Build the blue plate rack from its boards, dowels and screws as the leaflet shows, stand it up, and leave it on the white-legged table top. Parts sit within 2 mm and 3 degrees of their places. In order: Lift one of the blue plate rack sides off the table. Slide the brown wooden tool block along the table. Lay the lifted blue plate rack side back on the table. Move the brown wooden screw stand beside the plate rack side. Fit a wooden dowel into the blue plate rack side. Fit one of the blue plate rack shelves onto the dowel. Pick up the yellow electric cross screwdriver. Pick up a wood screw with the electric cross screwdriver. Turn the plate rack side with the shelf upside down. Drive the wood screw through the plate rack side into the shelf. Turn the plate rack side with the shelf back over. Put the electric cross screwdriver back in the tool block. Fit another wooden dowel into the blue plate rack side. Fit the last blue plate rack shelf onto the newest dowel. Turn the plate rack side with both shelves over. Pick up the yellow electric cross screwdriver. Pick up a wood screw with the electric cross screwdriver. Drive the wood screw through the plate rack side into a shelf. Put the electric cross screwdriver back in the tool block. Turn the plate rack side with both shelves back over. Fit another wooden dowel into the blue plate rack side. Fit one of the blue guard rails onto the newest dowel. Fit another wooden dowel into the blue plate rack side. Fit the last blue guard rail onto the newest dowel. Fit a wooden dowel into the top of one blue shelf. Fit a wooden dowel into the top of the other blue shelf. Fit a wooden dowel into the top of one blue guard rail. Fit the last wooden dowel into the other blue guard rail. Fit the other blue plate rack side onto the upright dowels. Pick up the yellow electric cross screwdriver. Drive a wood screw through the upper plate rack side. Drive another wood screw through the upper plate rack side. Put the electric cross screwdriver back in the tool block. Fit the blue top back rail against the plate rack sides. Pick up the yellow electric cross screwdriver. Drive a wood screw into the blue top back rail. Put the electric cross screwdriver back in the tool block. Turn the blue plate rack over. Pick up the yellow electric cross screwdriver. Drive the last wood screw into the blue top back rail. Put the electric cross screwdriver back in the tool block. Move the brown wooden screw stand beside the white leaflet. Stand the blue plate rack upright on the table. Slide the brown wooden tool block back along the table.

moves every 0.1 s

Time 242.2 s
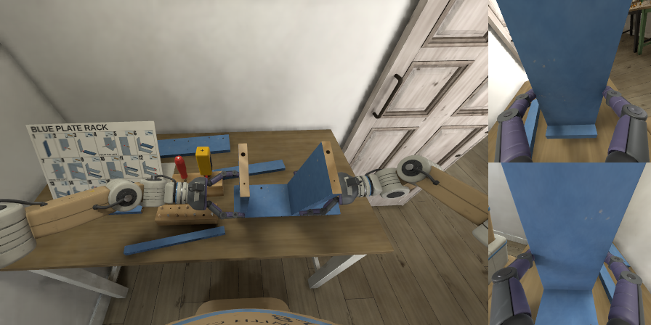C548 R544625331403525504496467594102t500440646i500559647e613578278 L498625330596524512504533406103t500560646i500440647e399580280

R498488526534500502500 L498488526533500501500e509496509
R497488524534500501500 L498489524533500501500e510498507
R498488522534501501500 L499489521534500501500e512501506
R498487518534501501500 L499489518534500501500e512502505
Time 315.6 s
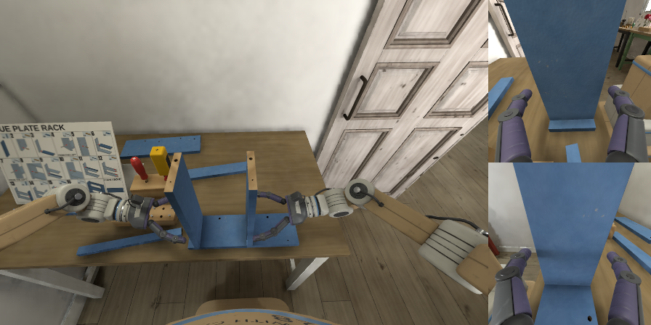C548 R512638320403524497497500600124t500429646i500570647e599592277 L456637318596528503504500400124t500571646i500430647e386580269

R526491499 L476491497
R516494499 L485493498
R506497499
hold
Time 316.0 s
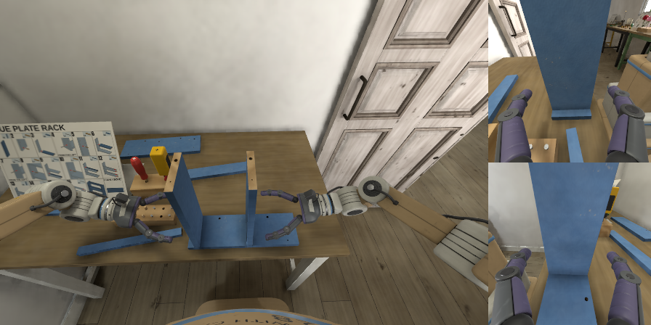C548 R519636320403524497497500600124t500429646i500570647e603590276 L449635318596528503504500400124t500571646i500430647e383577269

L501498499
L500498499502500501500t500494500i500505500
L494499499507500504500t500488500i500511500
L488501500513500508500t500489500i500511500
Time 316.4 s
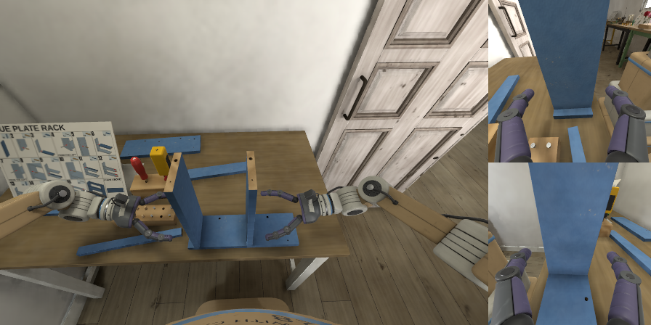C548 R519636320403524497497500600124t500429646i500570647e603590276 L448635318595530505503505400112t500564646i500436647e382576268

L483502500517501512500t500492500i500510500e482488487
L480502501520502514500t500495500i500510500
L478502502522502515500t500496500i500511500
L478503502522503517500t500495500i500510500
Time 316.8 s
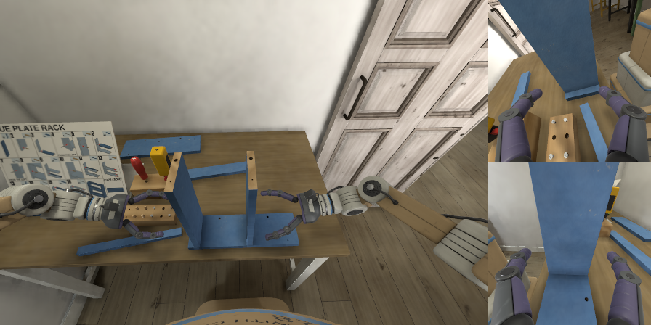C548 R519636320403524497497500600124t500429646i500570647e603590276 L439637319588546514497534406089t500555646i500449647e374571261

L478502502521504518500t500493500i500511500
L478502502521505518500t500492500i500511500
L477503502521506519500t500492500i500511500
L478503502519507519500t500492500i500512500
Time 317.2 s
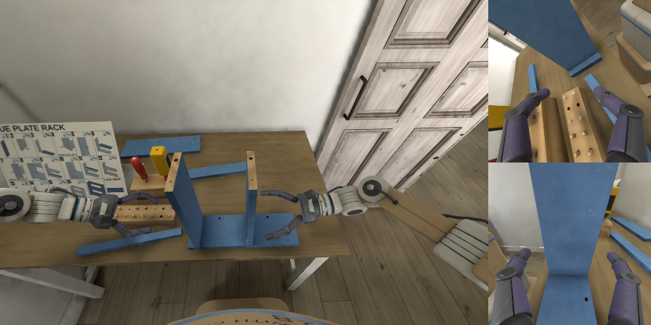C548 R519636320403524497497500600124t500429646i500570647e603590276 L429639321575562525478558421068t500546646i500462647e369565255

L478502502518507520500t500493500i500512500
L478503502517508521500t500491500i500513500
L478503502516509522500t500489500i500513500
L479503502515509522500t500488500i500506500
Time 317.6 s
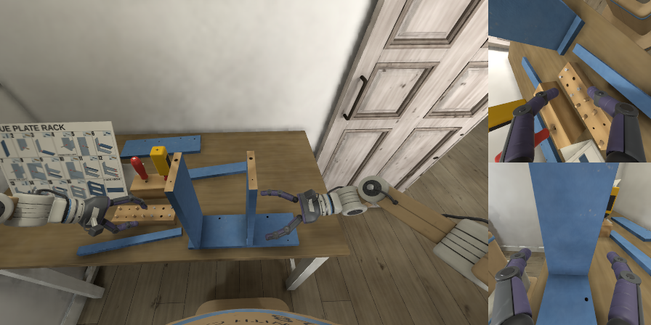C548 R519636320403524497497500600124t500429646i500570647e603590276 L419642323557575535450565443041t500535646i500477647e365561251

L479503502514510522500t500488500i500506500
L478503503512511523500t500487500
L479503503511511523500t500496498i500510497
L479503503510511524500t500485494i500525489
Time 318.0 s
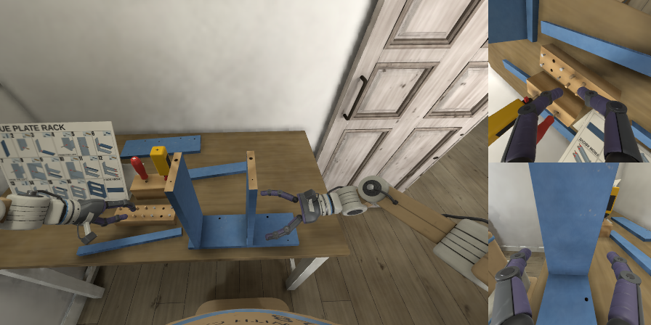C548 R519636320403524497497500600124t500429646i500570647e603590276 L410644325539582541425555462022t500521646i500482647e364558250

L479504502508512524500t500497500i500499500
L479504502507512524500i500492503
L479504502506512524500
L480503502505511523500
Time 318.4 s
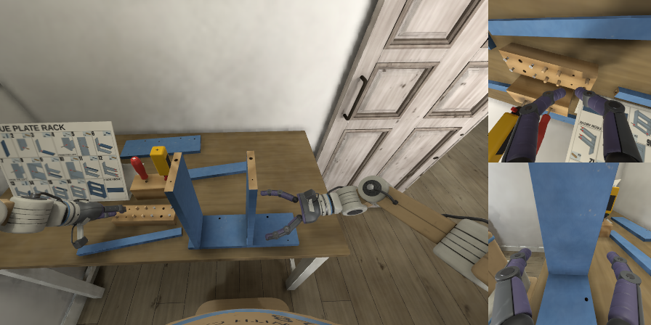C548 R519636320403524497497500600124t500429646i500570647e603590276 L398646326514587547404524485015t500517646i500485646e364558250

L483502502504510521500
L487502502503508517500
L493501501501504510500
hold
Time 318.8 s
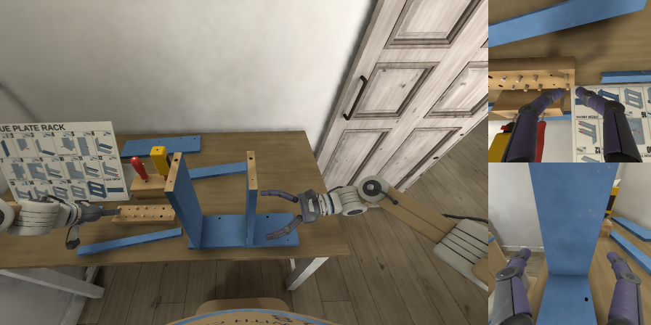C548 R519636320403524497497500600124t500429646i500570647e603590276 L392648327499587550400500498017t500517646i500484647e365559251

hold
L501498498500500500500
L501499498
L503506499
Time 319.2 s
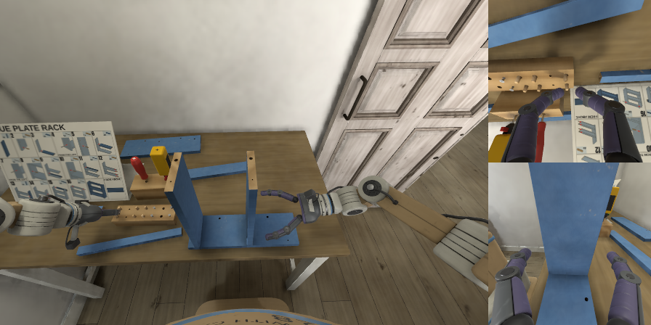C548 R519636320403524497497500600124t500429646i500570647e603590276 L392648327499587550400500498017t500517646i500484647e365559251

L506512499
L505512499e504506506
L502510498
L500508498
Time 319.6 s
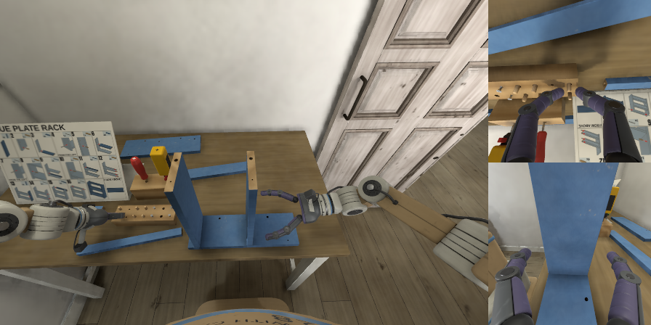C548 R519636320403524497497500600124t500429646i500570647e603590276 L393654327499587550400500498017t500517646i500484647e366562253

L501506499
L501503499
hold
Li500498501
hold
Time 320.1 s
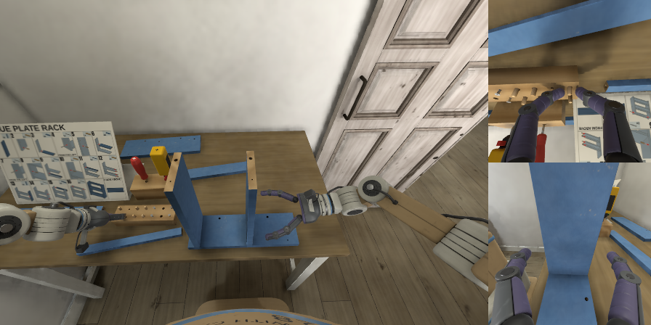C548 R519636320403524497497500600124t500429646i500570647e603590276 L393655328499587550400500498016t500517646i500485646e366563253

R500498499 Lt500495500i500503501
hold
Lt500495500i500504501
Lt500500499i500505500
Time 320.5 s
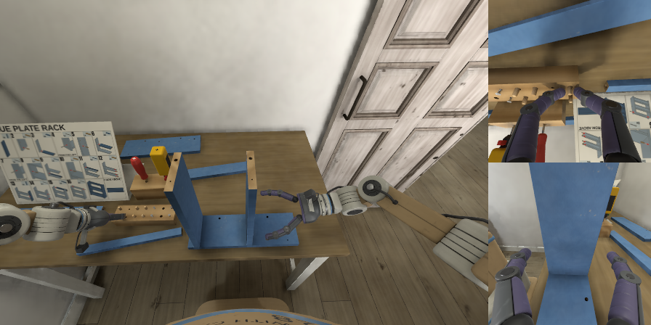C548 R519636320403524497497500600124t500429646i500570647e603590277 L393655328499587550400500498012t500514647i500486647e366563253

Li500505500
Li500506500
Li500505500
Lt500501501i500505500
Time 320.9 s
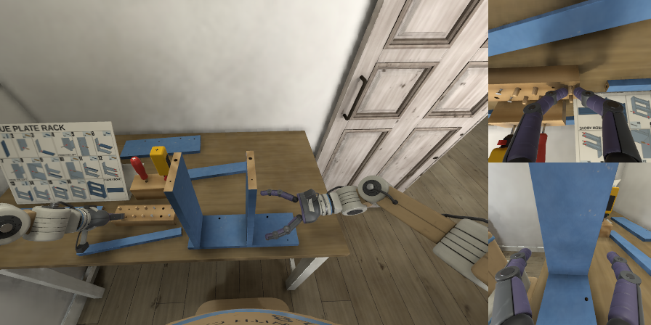C548 R519636320403524497497500600124t500429646i500570647e602590277 L393655328499586550400500498008t500514645i500490647e366563253

Li500506500
Lt500499500i500504499
Lt500493497i500511495
Lt500487495i500518491
